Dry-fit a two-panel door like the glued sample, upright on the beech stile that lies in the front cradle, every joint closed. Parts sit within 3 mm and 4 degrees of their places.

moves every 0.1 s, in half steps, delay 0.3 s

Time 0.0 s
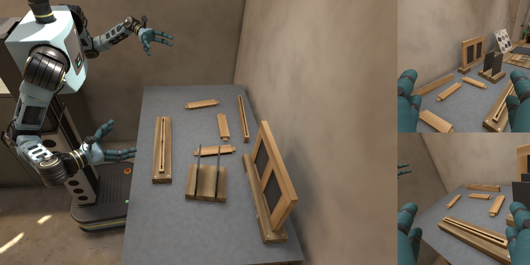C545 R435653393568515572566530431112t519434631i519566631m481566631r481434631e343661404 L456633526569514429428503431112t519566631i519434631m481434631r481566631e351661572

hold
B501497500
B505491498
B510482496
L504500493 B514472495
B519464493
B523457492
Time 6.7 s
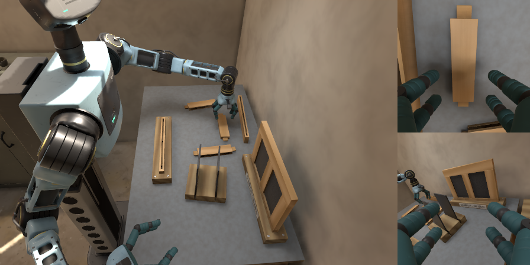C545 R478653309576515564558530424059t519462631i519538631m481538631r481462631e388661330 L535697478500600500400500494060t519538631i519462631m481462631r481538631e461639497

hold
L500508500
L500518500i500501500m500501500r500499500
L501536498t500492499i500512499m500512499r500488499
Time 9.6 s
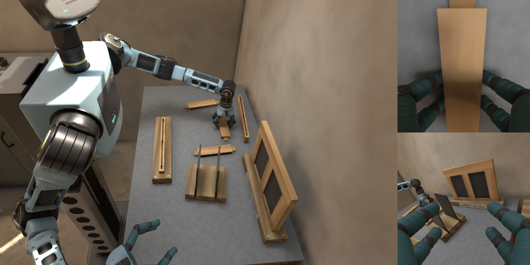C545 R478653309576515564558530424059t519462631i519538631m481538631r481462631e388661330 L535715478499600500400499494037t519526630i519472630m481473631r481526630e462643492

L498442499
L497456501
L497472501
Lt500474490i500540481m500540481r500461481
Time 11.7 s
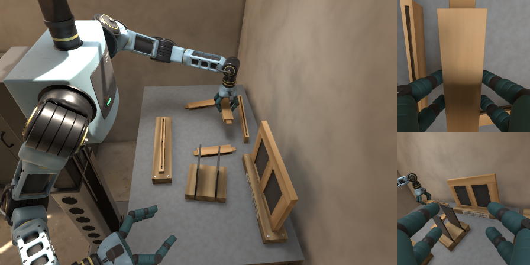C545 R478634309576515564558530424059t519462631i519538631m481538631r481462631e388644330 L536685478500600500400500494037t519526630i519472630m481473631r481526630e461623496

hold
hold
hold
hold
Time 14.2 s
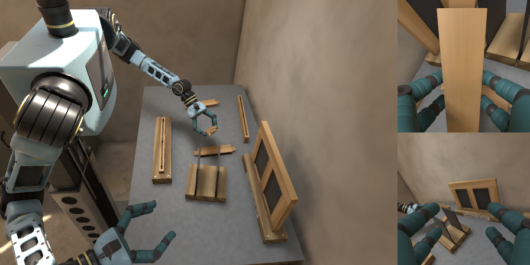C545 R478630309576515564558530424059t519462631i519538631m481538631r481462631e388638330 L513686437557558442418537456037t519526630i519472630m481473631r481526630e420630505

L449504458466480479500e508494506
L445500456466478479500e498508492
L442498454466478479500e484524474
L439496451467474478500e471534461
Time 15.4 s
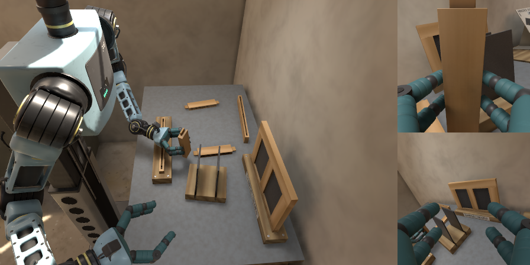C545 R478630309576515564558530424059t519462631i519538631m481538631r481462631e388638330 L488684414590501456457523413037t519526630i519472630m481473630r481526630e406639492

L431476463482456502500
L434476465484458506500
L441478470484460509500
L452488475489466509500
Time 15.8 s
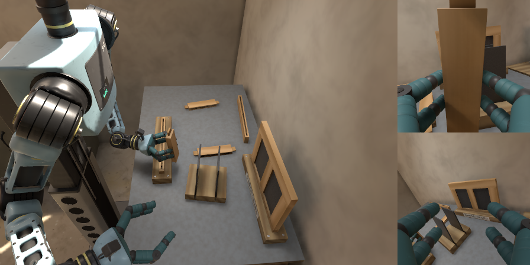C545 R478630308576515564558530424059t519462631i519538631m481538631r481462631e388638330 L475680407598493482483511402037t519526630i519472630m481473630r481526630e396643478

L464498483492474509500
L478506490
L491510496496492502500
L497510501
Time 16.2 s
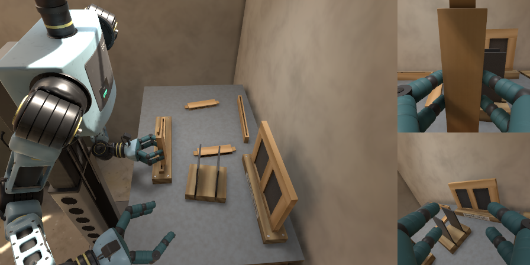C545 R478630308576515564558530424059t519462631i519538631m481538631r481462631e388638330 L465677402600497504504503400037t519526630i519472630m481473630r481526630e387642464

hold
hold
hold
hold
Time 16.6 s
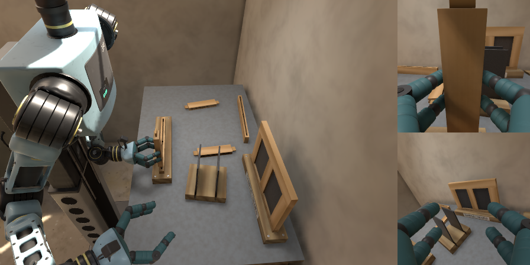C545 R478630308576515564558530424059t519462631i519538631m481538631r481462631e388638330 L463679401600499509509501400037t519526630i519472630m481473630r481526630e386642459

hold
hold
L502502504
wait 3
L503502502
L503504502501502503500
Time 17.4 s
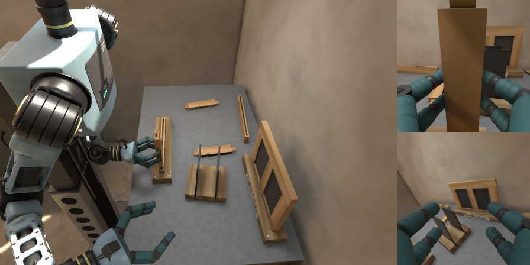C545 R478630308576515564558530424059t519462631i519538631m481538631r481462631e388638330 L463679402600499509509501400037t519526630i519472630m481473630r481526630e386642459

L503510502
L501514503
L501520503
L502522501
L502524501
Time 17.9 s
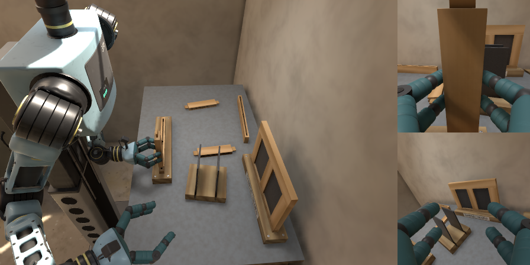C545 R478630308576515564558530424059t519462631i519538631m481538631r481462631e388638330 L463680402600500509509501400037t519526630i519472630m481473630r481526630e386642459

L502524501
L501520503
L501516503
hold
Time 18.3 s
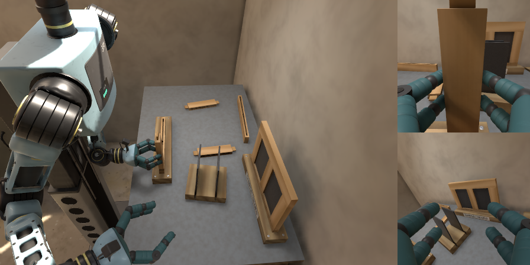C545 R478630308576515564558530424059t519462631i519538631m481538631r481462631e388638330 L463684402600500509509501400037t519526630i519472630m481473630r481526630e388643458

hold
hold
Lt500481495i500532487m500532487r500470488
Lt500493498i500511497m500512497r500489497
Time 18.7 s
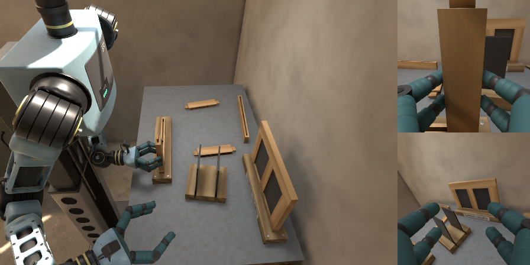C545 R478630308576515564558530424059t519462631i519538631m481538631r481462631e388638330 L463686402600500509509501400037t519526630i519472630m481473630r481526630e389644457

Lt500501500i500499500m500499500r500501500
Lt500503500i500497500m500497500r500503500
Lt500505500i500495500m500495500r500505500
Lt500506500i500495500m500495500r500506500
Lt500505500
Lt500503501
hold
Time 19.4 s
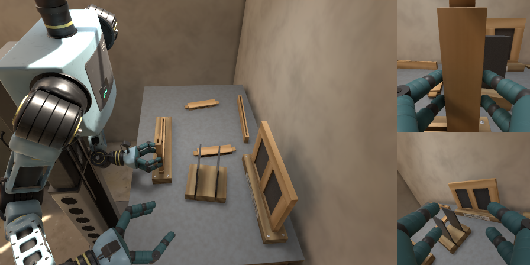C545 R478630308576515564558530424059t519462631i519538631m481538631r481462631e388638330 L463687402600500509509501400044t519529630i519469631m481469631r481530630e389644457

Le518508510
Le535514519
Le549518524
L499500502t500505500i500496500m500495500r500505500e544516520
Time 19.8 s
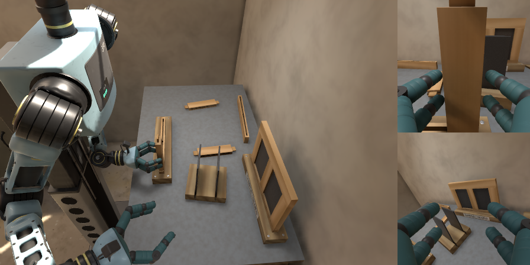C545 R478630308576515564558530424059t519462631i519538631m481538631r481462631e388638330 L463687402600500509509501400053t519534631i519465631m481466631r481534630e389644457

L492498502e526508515
L480492501t500504500
L466484501
L458476505496504499500
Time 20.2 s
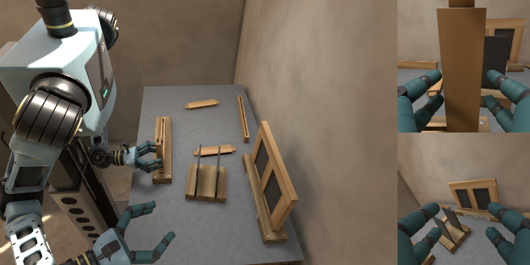C545 R478630308576515564558530424059t519462631i519538631m481538631r481462631e388638330 L463687402600500509509501400056t519537631i519464631m481464631r481536631e395646460

L459470514490508500500
L468464526483514500500
L480460540474520502500
L492458550466524501500
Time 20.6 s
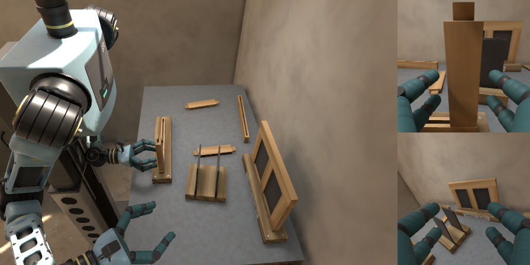C545 R478630308576515564558530424059t519462631i519538631m481538631r481462631e388638330 L459684402600500508508501400061t519539631i519462631m481461631r481539630e395646463

L498456557461526500500
L504456558460526499500r500500501
L507458561458524498500
L511460558455522499500
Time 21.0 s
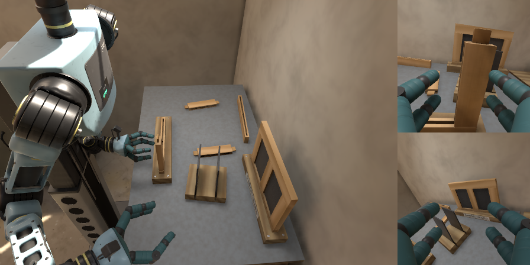C545 R478630308576515564558530424059t519462631i519538631m481538631r481462631e388638330 L454677408600502496496485401061t519539631i519462631m481461631r481539630e393642476

L514462558453520497500
L517464557453518497500
L521466555453514497500
L525470553452510499500
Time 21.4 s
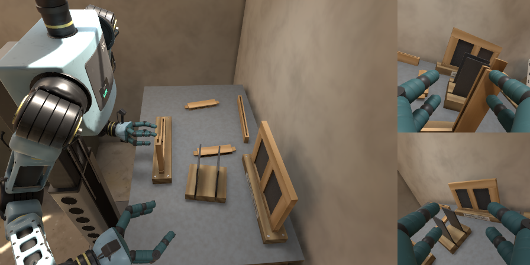C545 R478630309576515564558530424059t519462631i519538631m481538631r481462631e388638330 L455670417598499481483461409061t519539631i519462631m481461631r481539631e396636493

L527474552452508499500
L531476550451504501500
L533478547452502504500
L537482542452500504500
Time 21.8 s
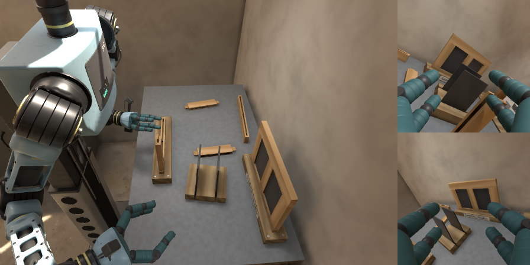C545 R478630309576515564558530424059t519462631i519538631m481538631r481462631e388638330 L458665425596494475476441423061t519539631i519462631m481461631r481539631e401628504

L538486540452498506500
L540488537451496508500
L542490534453496509500
L545492530453494512500
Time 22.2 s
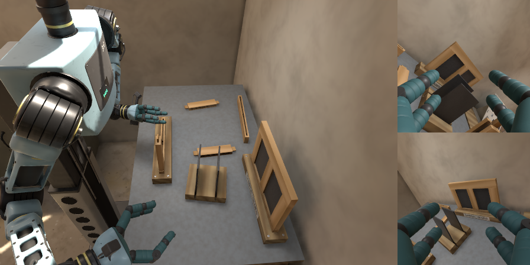C545 R478630309576515564558530424059t519462631i519538631m481538631r481462631e388638330 L463661433596488475475422443061t519539631i519462631m481461631r481539631e405624509

L544494528455494513500
L545496523455494513500
L544496520456494516500
L545496519456494516500e518496505
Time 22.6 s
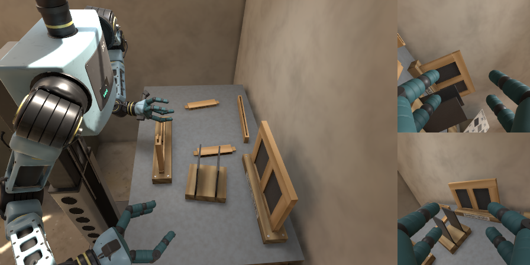C545 R478630309576515564558530424059t519462631i519538631m481538631r481462631e388638330 L471659440597487481482407470061t519539631i519462631m481461631r481539631e408622511

L545498516454494517500
L546498514454494517500
L545500511456494519500
L547498510456494519500
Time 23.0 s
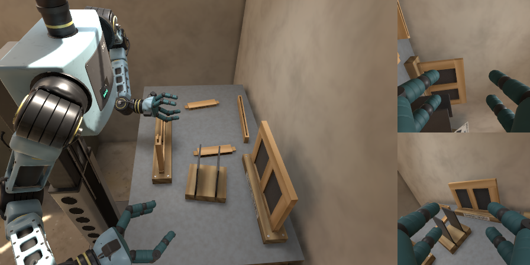C545 R478630309576515564558530424059t519462631i519538631m481538631r481462631e388638330 L479659443599491487491401495061t519539631i519462631m481461631r481539631e410621512

L545498509455494520500
L543498508455494520500
L542498506455494520500
L541498504456494519500
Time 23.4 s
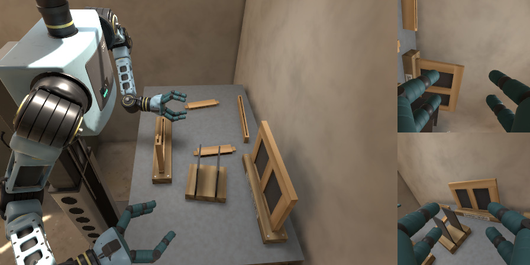C545 R478630309576515564558530424059t519462631i519538631m481538631r481462631e388638330 L487659445600499492501402521061t519539631i519462631m481461631r481539631e412621512

L539498503456494519500
L533496501463496516500
L522496500476498510500
hold
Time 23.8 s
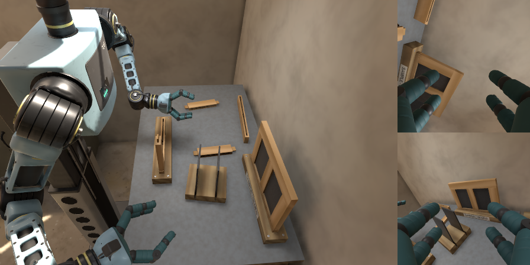C545 R478630309576515564558530424059t519462631i519538631m481538631r481462631e388638330 L493659446600507494509410543061t519539631i519462631m481461631r481539631e414620513

hold
hold
hold
hold
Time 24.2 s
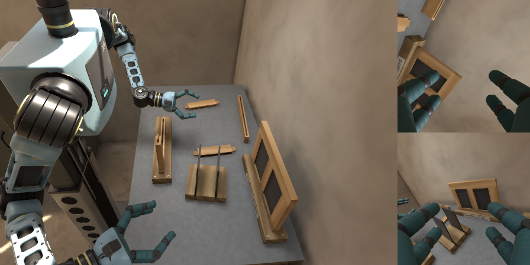C545 R478630309576515564558530424059t519462631i519538631m481538631r481462631e388638330 L498659446599513494514419557061t519539631i519462631m481461631r481539631e416620513

L512500501486498507500
L524498500472496513500
L534494499460494516500
L536492497456494519500
L536490497455494520500
L534490496455494520500
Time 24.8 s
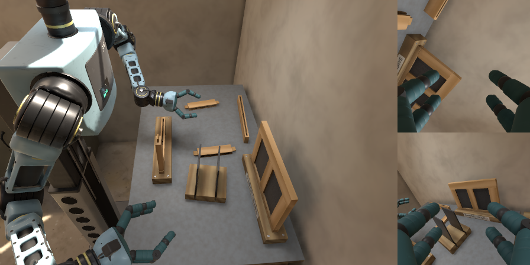C545 R478630309576515564558530424059t519462631i519538631m481538631r481462631e388638330 L499659447599515494515422561061t519539631i519462631m481461631r481539631e416620513

L532488495457494521500
L529488496457494521500
L528486495457494521500
L528484495457494521500
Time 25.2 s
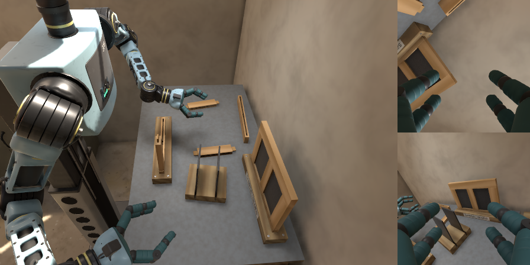C545 R478630309576515564558530424059t519462631i519538631m481538631r481462631e388638330 L505658446597524493520442579061t519539631i519462631m481461631r481539631e418619514

L526482494457494521500e520482509
L526482494458494522500
L523480494458496522500
L522480493460496524500
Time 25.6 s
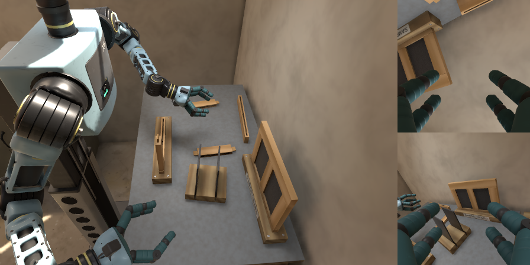C545 R478630309576515564558530424059t519462631i519538631m481538631r481462631e388638330 L511656445593534488523470592061t519539631i519462631m481461631r481539631e421618515

L519478493460496524500
L519476493460494524500
L517474492459496525500
L516472491459496525500
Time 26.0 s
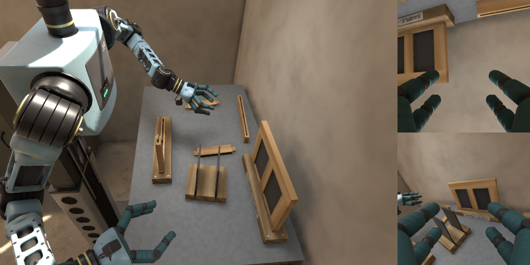C545 R478630309576515564558530424059t519462631i519538631m481538631r481462631e388638330 L515653444589543482522496597061t519539631i519462631m481461631r481539631e424615516

L516470491460496526500
L513470492460498526500
L512472493462498527500
L509474494466498525500
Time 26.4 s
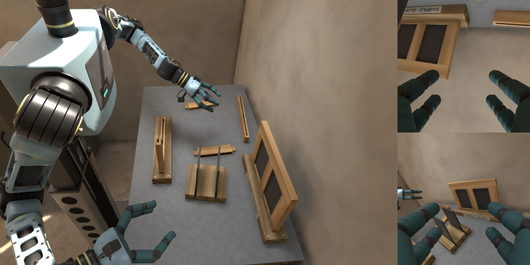C545 R478630309576515564558530424059t519462631i519538631m481538631r481462631e388638330 L517650443583549474519519596061t519539631i519462631m481461631r481539631e427611517

L508478496472500520500
L505484496481500514500
L502488497488500507500
L499494497495500504500
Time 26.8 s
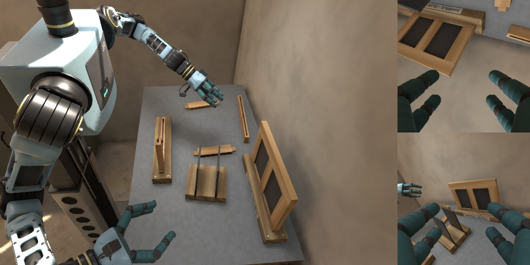C545 R478630309576515564558530424059t519462631i519538631m481538631r481462631e388638330 L520645441576554464512542590061t519539631i519462631m481461631r481539631e429607519

hold
hold
hold
L499500502
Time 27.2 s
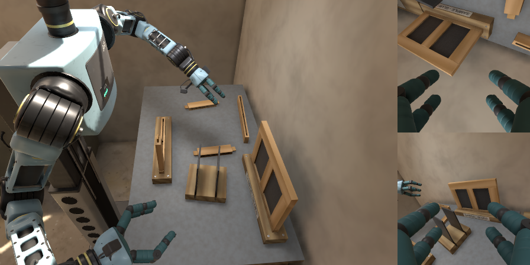C545 R478630309576515564558530424059t519462631i519538631m481538631r481462631e388638330 L521643440572556458508553585061t519539631i519462631m481461631r481539631e430606519

hold
L501502503
L509510504501496506500
L523524508503490517500
L537542510508484532500e556524475
L544556503514484548500e583526462
